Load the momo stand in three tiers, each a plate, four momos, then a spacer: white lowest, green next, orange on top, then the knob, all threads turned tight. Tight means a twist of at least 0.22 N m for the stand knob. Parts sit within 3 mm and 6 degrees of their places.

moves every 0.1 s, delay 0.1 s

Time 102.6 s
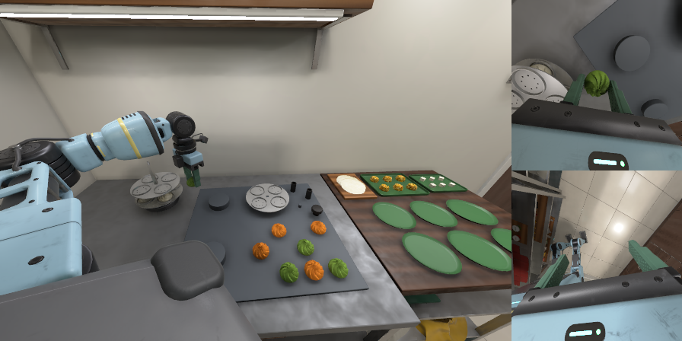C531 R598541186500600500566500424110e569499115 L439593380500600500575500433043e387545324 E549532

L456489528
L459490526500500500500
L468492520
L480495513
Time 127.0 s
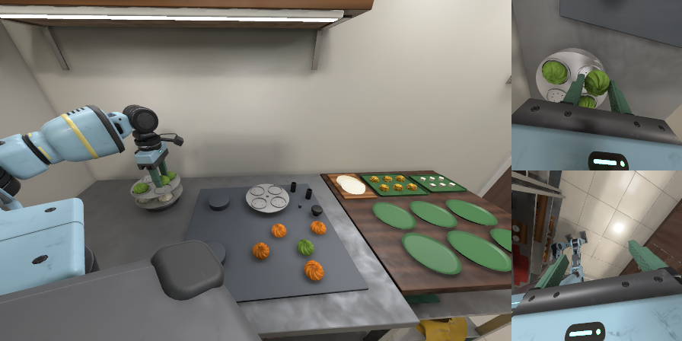C531 R598541186500600500566500424110e569500115 L417587371499600500506500400043e375541308 E549532

L496504503
L492509505
L492515506
L493519505
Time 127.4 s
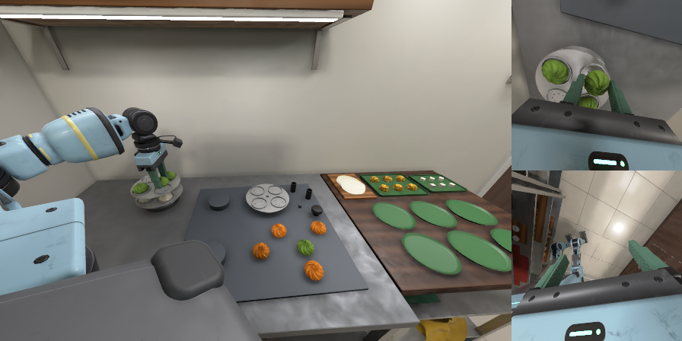C531 R598541186500600500566500424110e569500115 L415590373499600500506500400043e375540307 E549532

L496515503
L499509501500501500511
L500504500
hold
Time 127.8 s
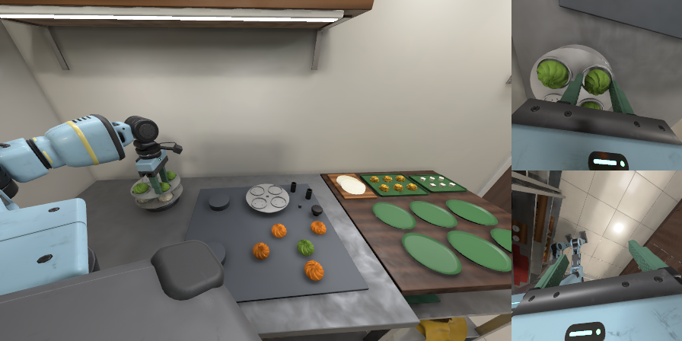C531 R598541186500600500566500424110e569500115 L414595374499600500505500400054e375540307 E549532

hold
hold
hold
L500492500
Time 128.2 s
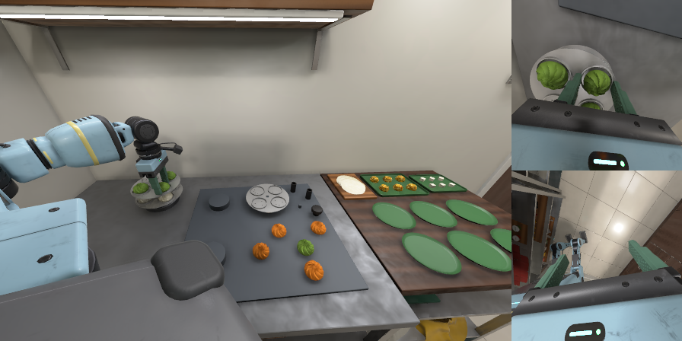C531 R598541186500600500566500424110e569500115 L414596374499600500505500400054e375540307 E549532

L502484499500499500500e501504502
L512485495500497500500e501503502
L525490490500495500500e503501505
L538497485499493500500e506501510
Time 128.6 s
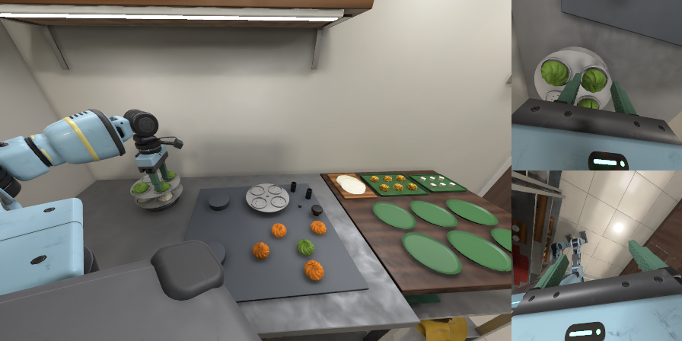C531 R598541186500600500566500425110e569499115 L417590372500600500508500400054e375541308 E549532

L548503482499492500500
L552506481500491500500
L551506481500490500500
L551506480500490500500
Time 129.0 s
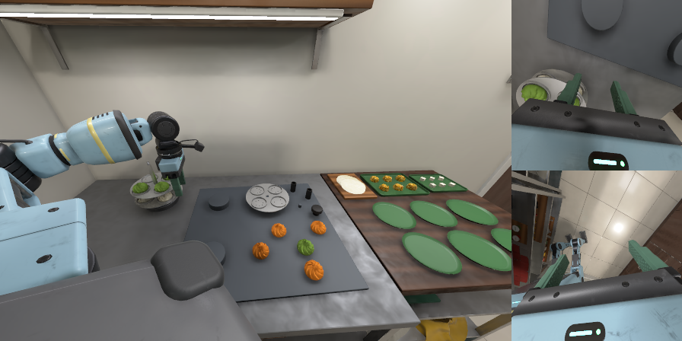C531 R598541186500600500566500425110e569499115 L438591364499600500521500402054e378541313 E549532

L551507480500491499500
L551507480500491499500
L551506481499490500500
L552506481500490500500
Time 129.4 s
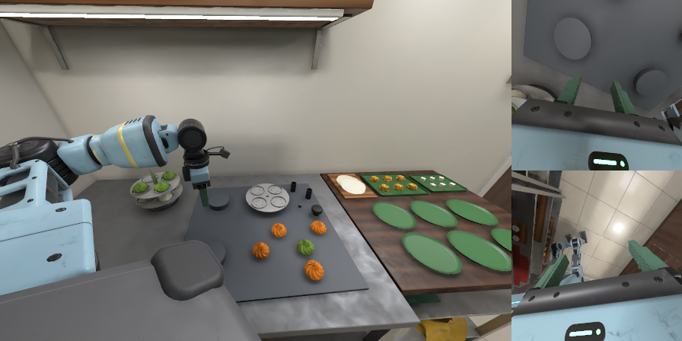C531 R598541186500600500566500425110e569499115 L460594355500600500534500406054e387543324 E549532

L552507481500490499500
L551506480500490499500
L551506480500490500500e545510527
L551506481500491500500
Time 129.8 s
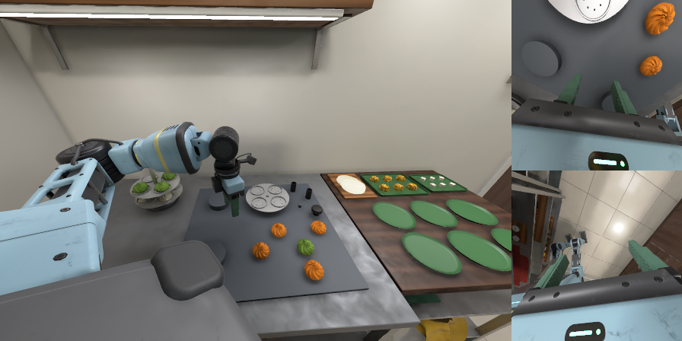C531 R598541186500600500566500424110e569499115 L482596347500600500548500412054e404549337 E549532

L552505481500491499500
L551507480500490499500
L551507480500490500500
L551506480500490500500
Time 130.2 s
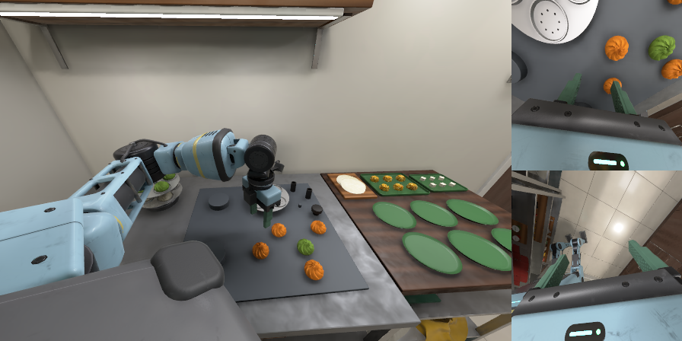C531 R598540186500600500566500425110e569499115 L504599338500600500560500420054e426553346 E549532

L551506480500490499500
L550506481500491499500
L547506482500492500500
L536504486500494500500e537501496
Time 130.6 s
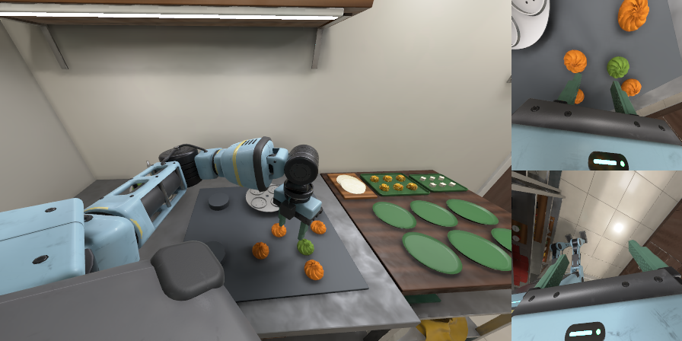C531 R598540186500600500566500425110e569499115 L526601329500600500571500429054e450557349 E549532

L523503491500496499500
L511501496500498499500
hold
hold
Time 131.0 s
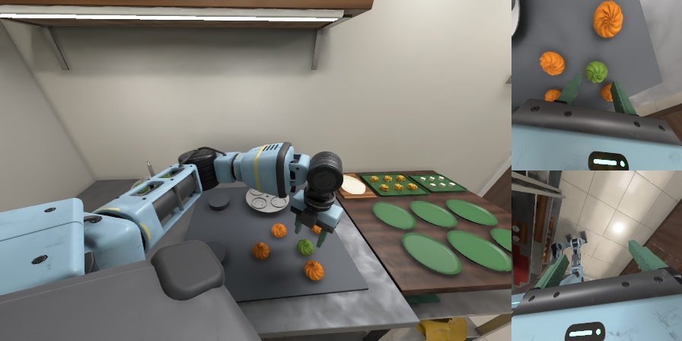C531 R598541186500600500566500424110e569499115 L535603326500600500574500433054e462558347 E549532

hold
hold
L500506500
L499513500500499500500
L499522500
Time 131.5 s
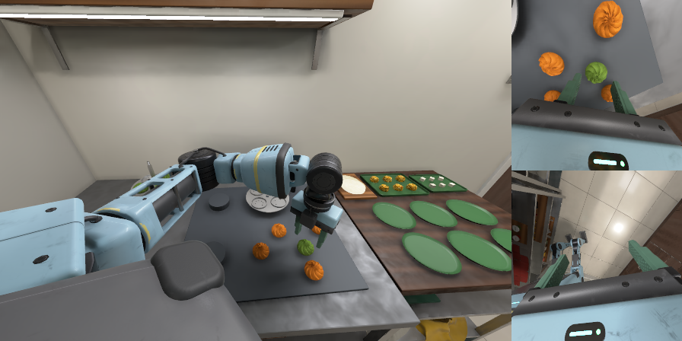C531 R598541186500600500566500424110e569499115 L535605326500600500574500433054e462559347 E549532

L500526500500500500497
L500522500500500500496
L500514500
L500506500500500500497
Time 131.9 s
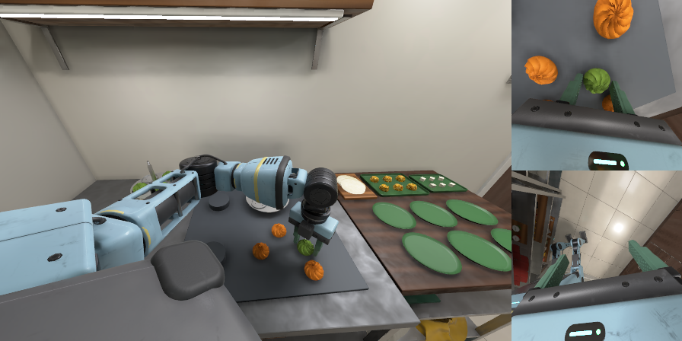C531 R598541186500600500566500424110e569499115 L535614326500600500575500434050e461563347 E549532

hold
L500501500500500500497
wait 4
L500501500500500500497
L500501500500500500496
L500501500500500500509
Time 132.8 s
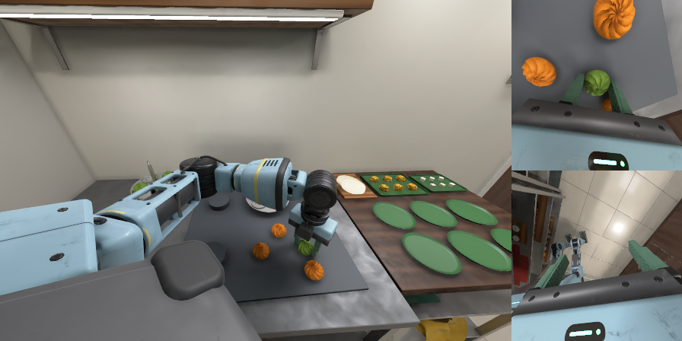C531 R598541186500600500566500424110e569499115 L535615326500600500575500434044e461564346 E549532

L500501500500500500497
L500501500500500500496
L500500500500500500509
L500500500500500500497
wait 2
L500500500500500500496
L500500500500500500509
L500500500500500500497
L500500500500500500496
L500500500500500500509
L500500500500500500497
hold
L500500500500500500509
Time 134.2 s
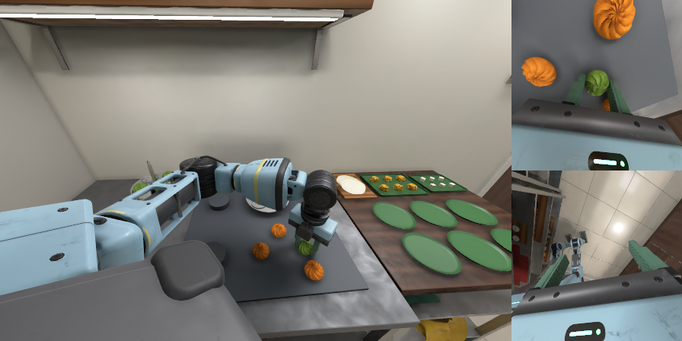C531 R598541186500600500566500424110e569499115 L535615326500600500575500434041e461564346 E549532

L500500500500500500509
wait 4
L500492500
L499484501
L493479506500499500500
L485478512500497500500
